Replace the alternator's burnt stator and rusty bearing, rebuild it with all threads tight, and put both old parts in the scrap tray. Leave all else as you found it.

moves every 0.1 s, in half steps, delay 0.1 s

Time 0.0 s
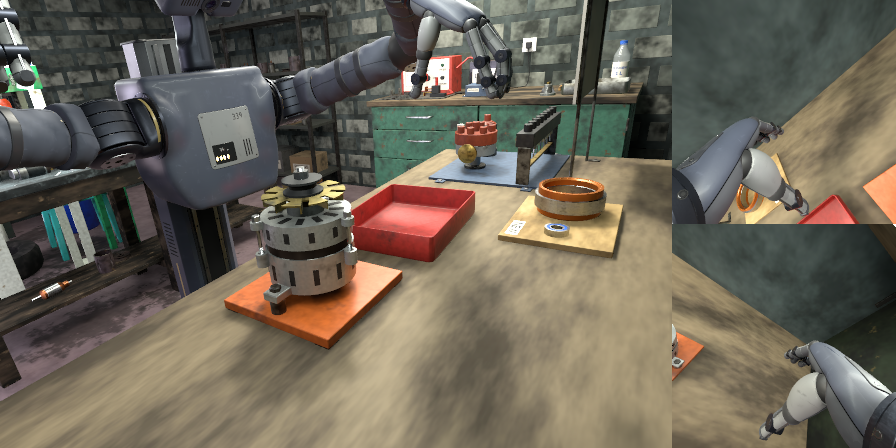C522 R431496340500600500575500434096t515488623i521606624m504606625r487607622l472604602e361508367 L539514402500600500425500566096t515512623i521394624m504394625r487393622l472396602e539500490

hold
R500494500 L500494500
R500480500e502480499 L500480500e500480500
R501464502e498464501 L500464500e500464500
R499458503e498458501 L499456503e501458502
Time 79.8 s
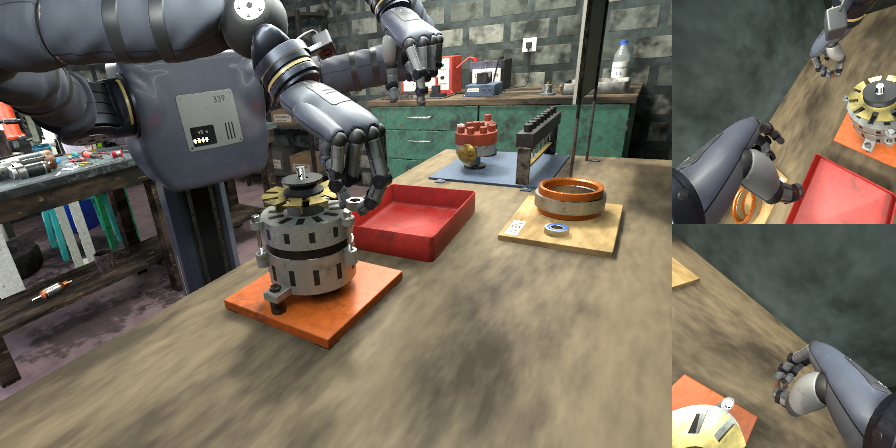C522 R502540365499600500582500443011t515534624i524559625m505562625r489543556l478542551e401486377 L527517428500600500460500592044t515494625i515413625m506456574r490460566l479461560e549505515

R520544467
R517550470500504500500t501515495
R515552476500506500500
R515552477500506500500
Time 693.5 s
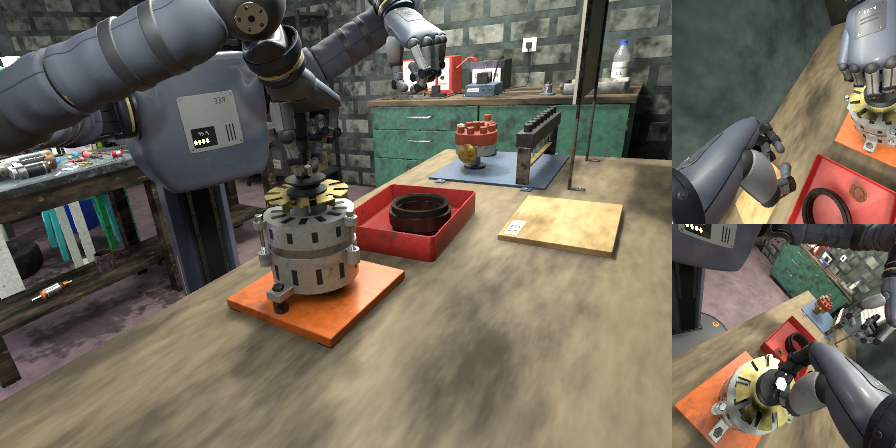C522 R485534393500600500545501589012t515533624i524560625m506559625r491540561l479540555e402506373 L528517428500600499460501592007t518468607i518437608m506457574r490460566l479461560e541478528

R501498502502602499500
R501498502500598500500e441444502
R501498502499594498500r499501499l500501499
R501498502499592498500
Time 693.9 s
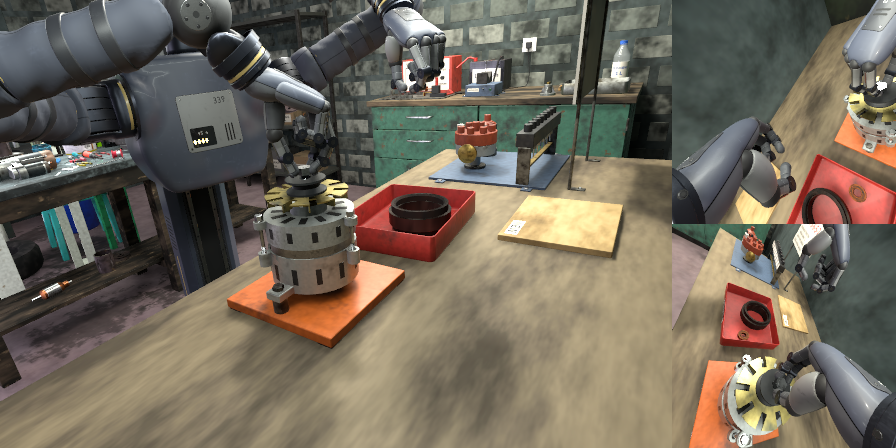C522 R485534393499600500595501533012t515533624i523560625m506559625r491540558l479540553e386499371 L528517428500600500460501592007t518468607i518437608m506457574r490460566l479461560e541478528

R500498500502592499500
R503498501502594499500i499490497r500501499l500501499
R503498501500596500500e545444524
R502498499501600502500
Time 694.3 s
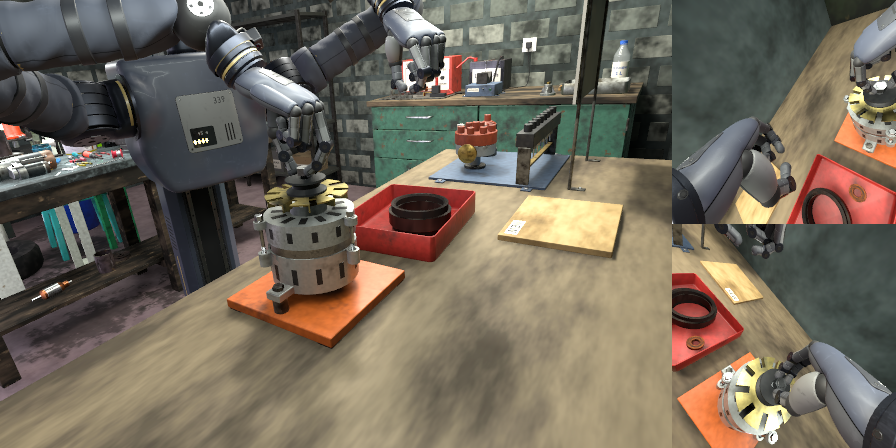C522 R485534394500600500594500465012t515533624i524560625m506559625r490541557l478541552e386488374 L528517428500600500460501592007t518468607i518437608m506457574r490460566l479461560e541478528

R502498499501606502500r500502499e579448537
R502500499500610500500e589450547
R502500499500610500500e592456554
R500498500501610502500
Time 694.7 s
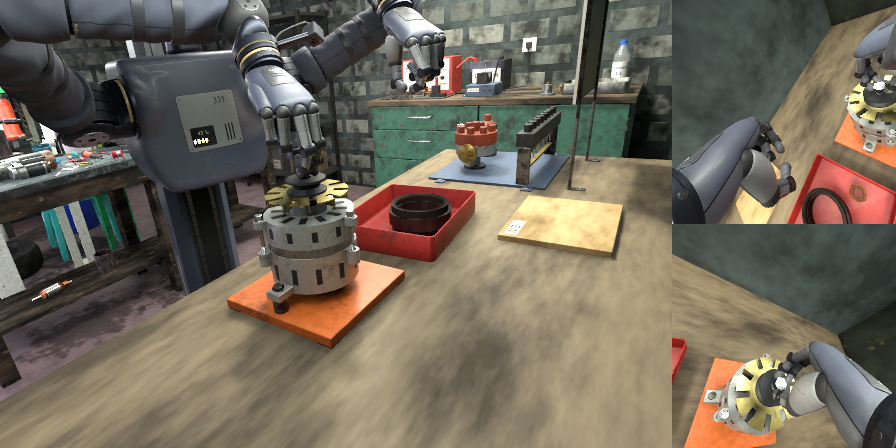C522 R485534394501600501542500409012t514533624i524560625m506559625r490543556l478542551e401476381 L528517428500600499460501592007t518468607i518437608m506457574r490460566l479461560e541477528

R500498500501606502500t503514496i498493497m500495498
R500498500501570502500t501505499i499497499m500498499e556498531
Rt500499500i500501500m500501500
R497498499501506502500t500498500i500502500m500502500
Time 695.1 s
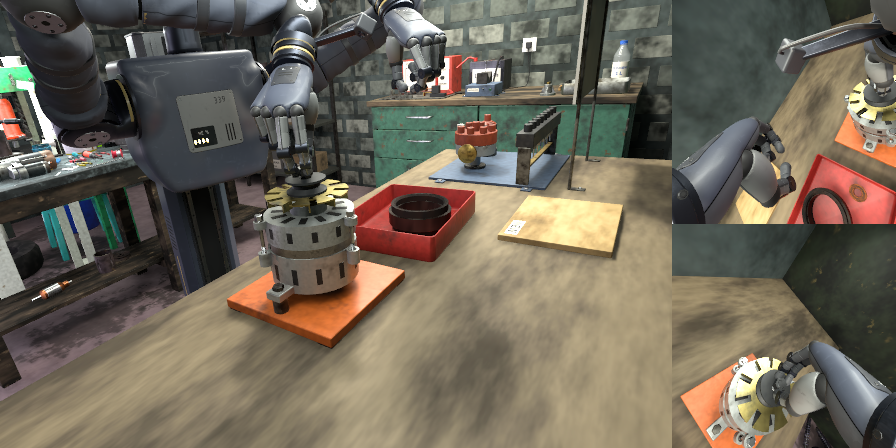C522 R485534394501600500474500403013t514532624i524560625m506559625r490543556l478542551e417473390 L528517428500600499460501592007t518468607i518437608m506457574r490460566l479461560e541477528

Rt500498500i500503500m500503500
Rt500497499i500504500m500504500
Rt501496499i500506500m500506500r500499502l500499503
Rr500498506
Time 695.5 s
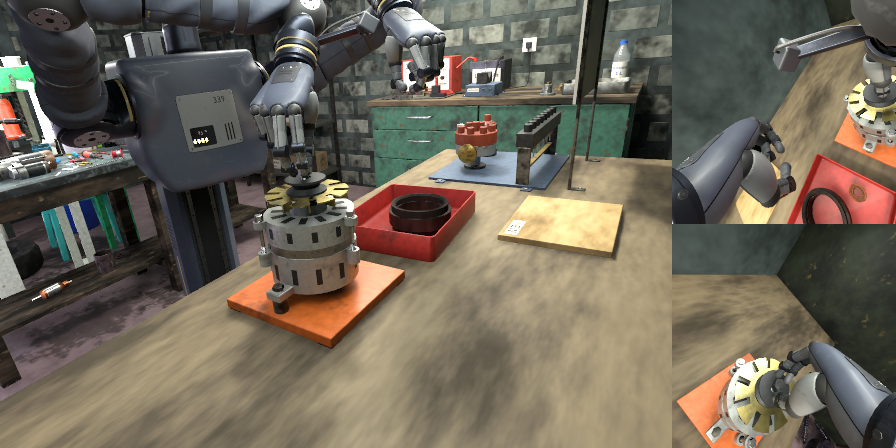C522 R485533393500600500471500404020t514528625i524563625m506563625r490543556l478542551e418473391 L528517428500600499460501592007t518468607i518437608m506457574r490460566l479461560e541477528

Rt501499500r500499504l501498506
hold
R501500502500494500500r500498503l500500503
R501500502500458500500r500498504l500500502
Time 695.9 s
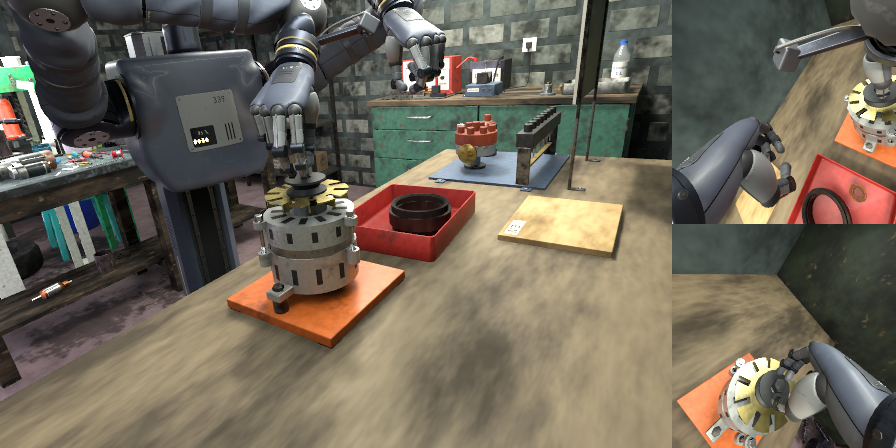C522 R485533393500600500471500404027t515526624i524568625m506567625r490541561l479539557e418473391 L528517428500600499460501592007t518468607i518437608m506457574r490460566l479461560e541477528

R500500500500416500500
R497500499500396500500m501501500r500500502e416508456
R496500499500392500500l500500501
R498498501500392500500r500501501e407532455
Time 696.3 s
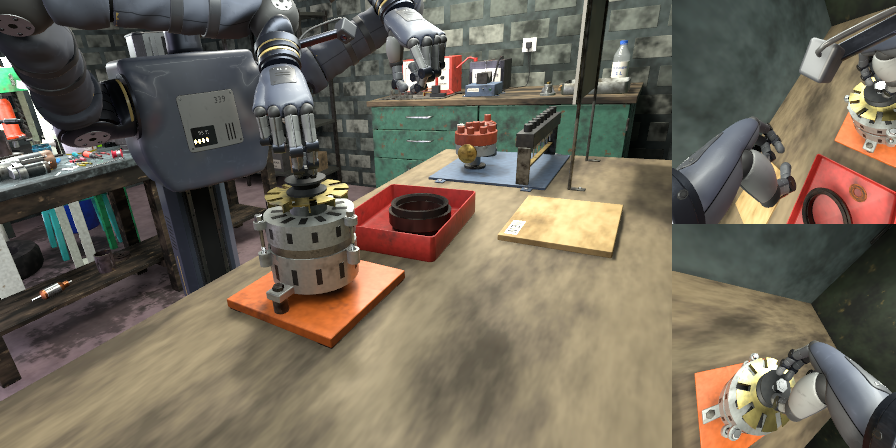C522 R485534394500600500523500403027t515526624i524568625m506567625r490539565l479539559e406474385 L528517428500600499460501592007t518468607i518437608m506457574r490460566l479461560e541478528

R500500500502392499500r500501501
R500500500501396497500e424548466
R499500498501402497500
R499500498500408500500
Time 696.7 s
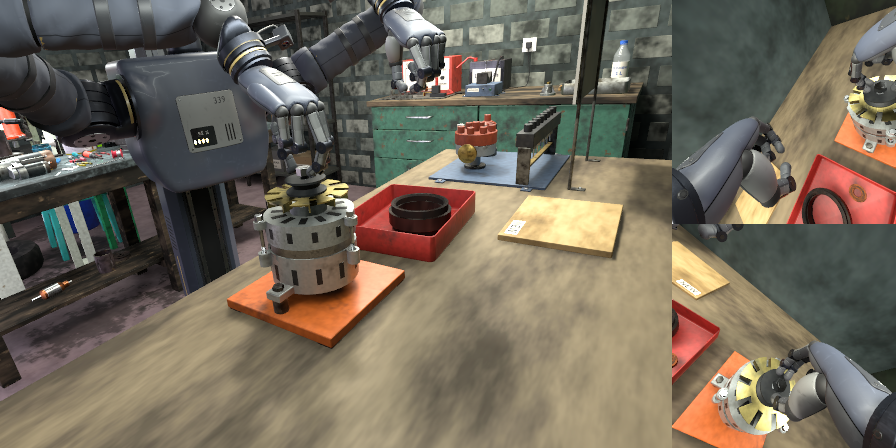C522 R485534394499600500586500449027t515526624i524568625m507568625r490540566l478539560e388483376 L528517428500600499460501592007t518468607i518437608m506457574r490460566l479461560e541478528

R500500500500410500500
R502500499502408499500
R501500497502408499500
R499500498499406498500
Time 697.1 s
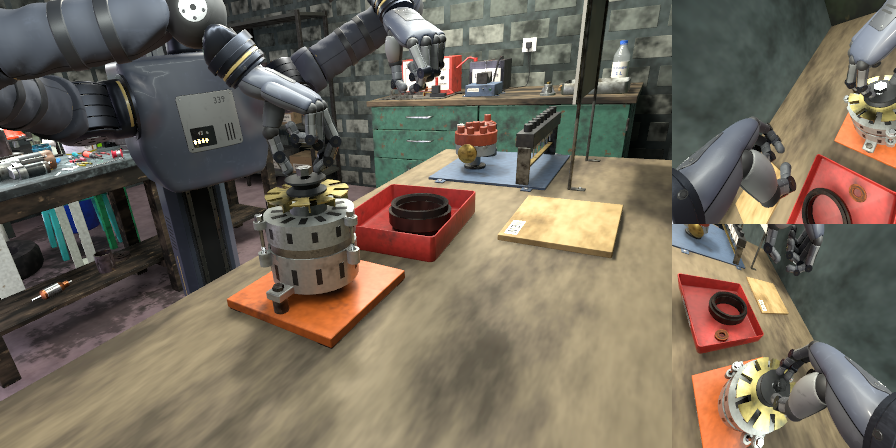C522 R485534394499600500599501516027t515526624i524568625m507568625r490540566l478539560e384494372 L528517428500600499460501592007t518468607i518437608m506457574r490460566l479461560e541478528

R500500500499400498500
R500502500500394500500
R503502501500390500500
R503500501500396500500e598504529
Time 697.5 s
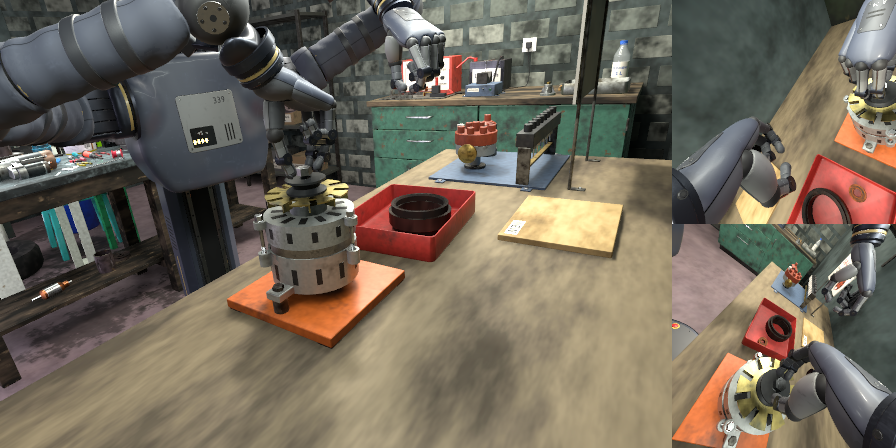C522 R485534393500600500562500579027t515526624i524568625m507568625r490540566l478539560e397504371 L528517428500600499460501592007t518468607i518437608m506457574r490460566l479461560e541478528

R501500502498432501500
R498500501498474501500
hold
R497500499t500502500i500497500m500498500
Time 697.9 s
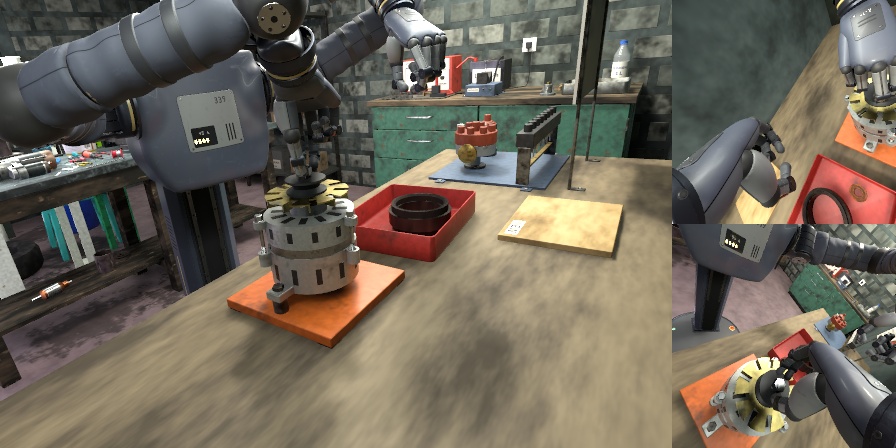C522 R485534394500600501515499599027t515526624i524568625m507568625r490540566l478539560e410505376 L528518428500600499460501592007t518468607i518437608m506457574r490460566l479461560e541478528

Rt500504500i500495500m500496500
hold
Rt500503500i499495500m500496500
Rt500503500i500495500m500496500
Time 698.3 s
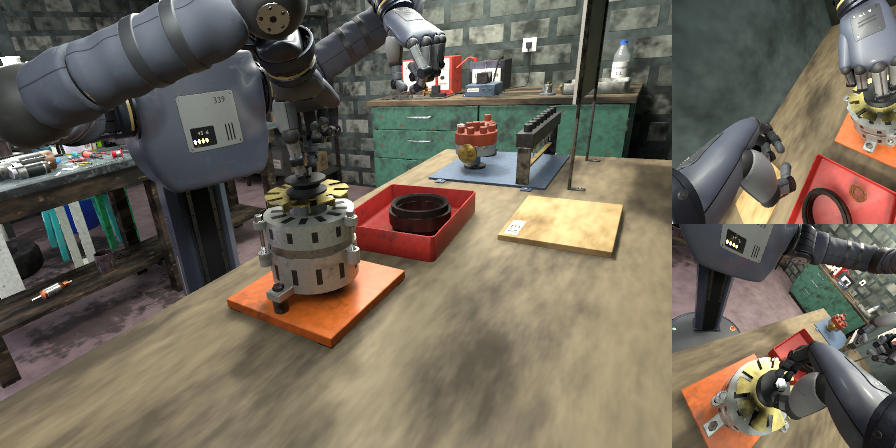C522 R485534394500600501515499599020t515529624i524563625m507565625r490540566l478539560e410505376 L528517428500600499460501592007t518468607i518437608m506457574r490460566l479461560e541478528

Rt500503500i500495500m500496500
Rt500498500i500499500m500496500
Rt501500500i499498499m499500500
Rt501507498i499496498m499498499r500500499l501500499
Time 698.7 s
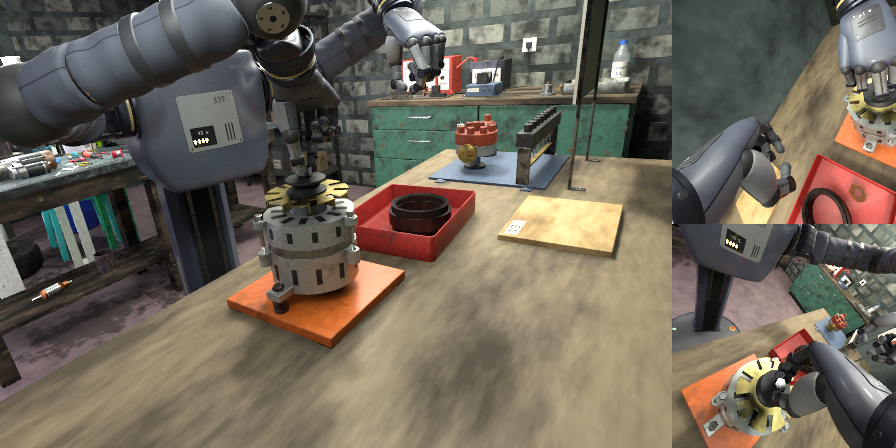C522 R485534394500600501515499599016t515530624i524560626m507561625r490540566l478539560e410505376 L528517428500600499460501592007t518468607i518437608m506457574r490460566l479461560e541478528

Rt501514497i499492498m499495498r500500497l501500497
R499500498500504500500t502517495i498491497m500493497
R500500500500540500500i498490497r500500497l501500497
R500500500498584501500t502516495i498489496m500494497r500500497e423494475
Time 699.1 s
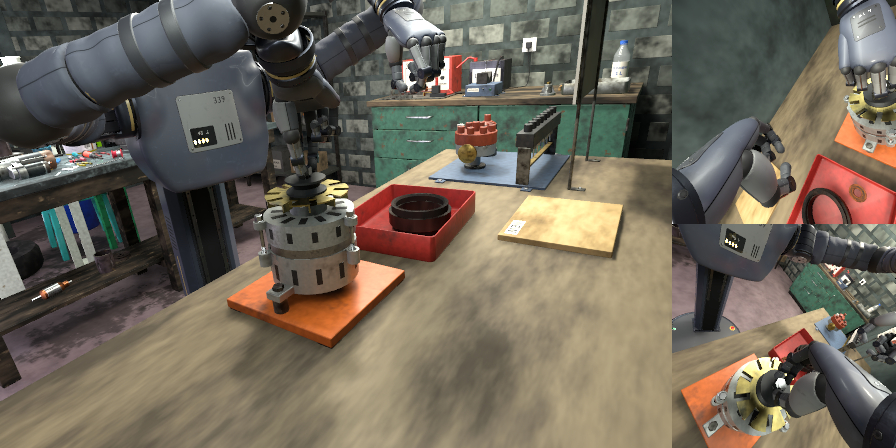C522 R485534394500600501516500599012t514532624i524560626m506559624r490540563l479539557e410505375 L528517428500600499460501592007t518468607i518437608m506457574r490460566l479461560e541478528

R497498499499604498500l500500498
R497498499501606497500r500500497l500500498e409476484
R500498500502602499500l500500498
R501498502500596500500t504515495r500501497l500501498e442444504
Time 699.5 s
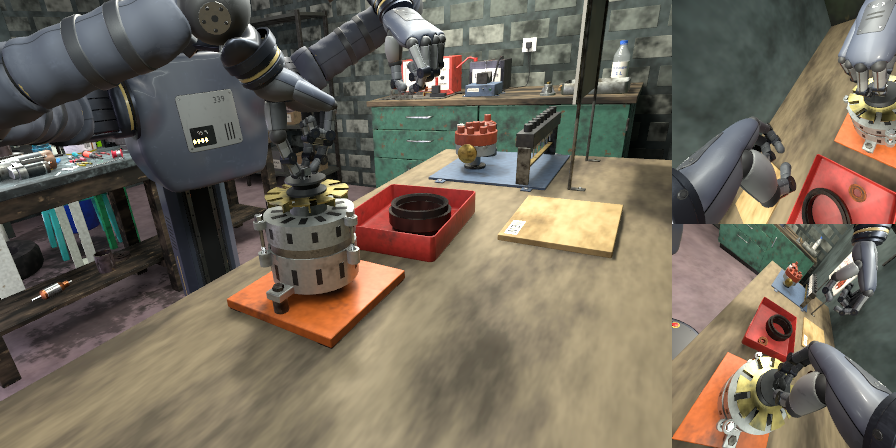C522 R485534393500600500576500565012t513532624i524559625m506559624r491540560l479540555e392502371 L528517428500600499460501592007t518468607i518437608m506457574r490460566l479461560e541478528

R500498500499590498500
R500498500499588498500
R500498500500588500500m500494498r499501499l500501498e500440519
R500500500502590499500
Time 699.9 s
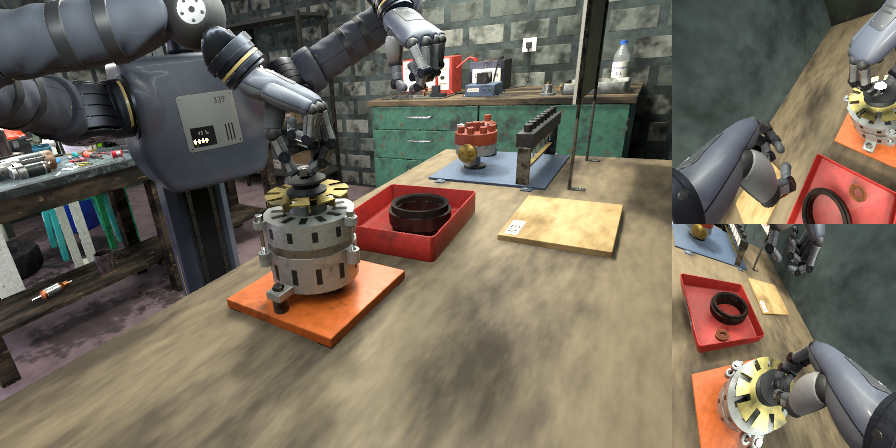C522 R485534394500600500600500501012t514532624i524559625m506559624r491541558l479541553e383491372 L528517428500600499460501592007t518468607i518437608m506457574r490460566l479461560e541478528

R500498500502594499500
R501498502500600500500r500501499e558442532
R501500502501606502500
R500500500500608500500e589454547
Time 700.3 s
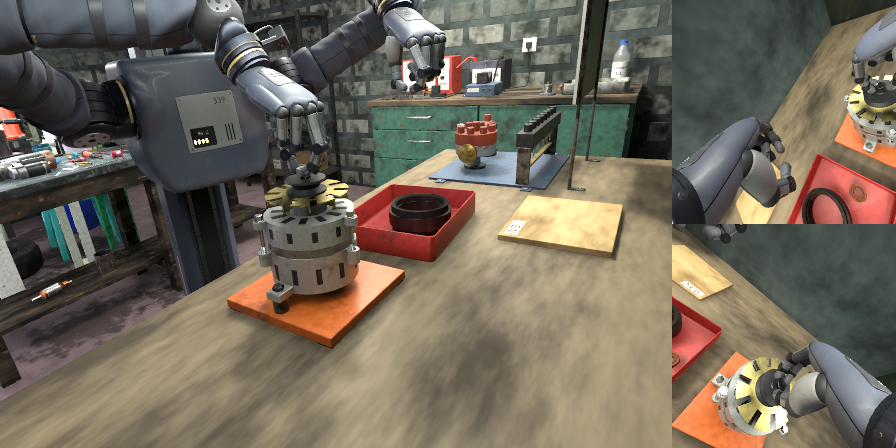C522 R485534394500600500577500436012t514532624i524559625m506559624r490542557l478541551e391479378 L528517428500600499460501592007t518468607i518437608m506457574r490460566l479461560e541478528

R500500500500610500500e592458554
R500498500501610502500e591466558
R502500499501608502500t503515496i498490497m500496498r500501500
R500498500500576500500t501507498i499496498m500498499
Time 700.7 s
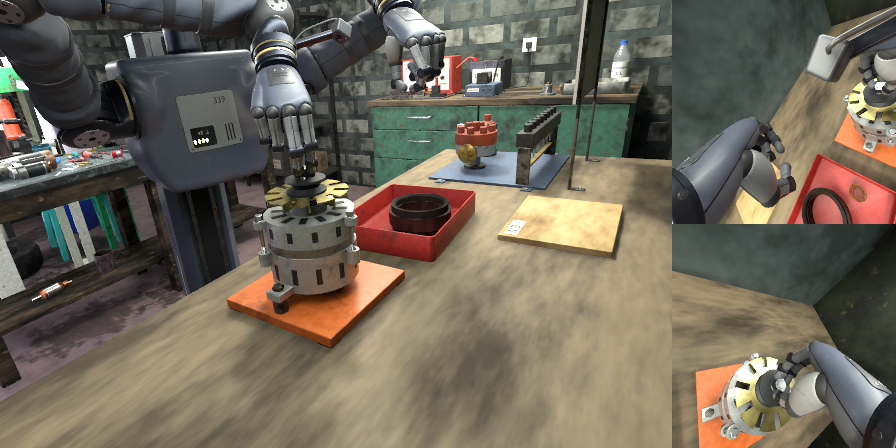C522 R485534394500600500506500400012t514532624i524559625m506558624r490542556l478541551e410470389 L528517428500600499460501592007t518468607i518437608m506457574r490460566l479461560e541478528

R500498500500532500500t501500500i500501500m500501500r500499500
Rt501498500i500502500m500501500r500499500
Rt501497500i500503500m500503500
Rt501497500i500504500m500504500
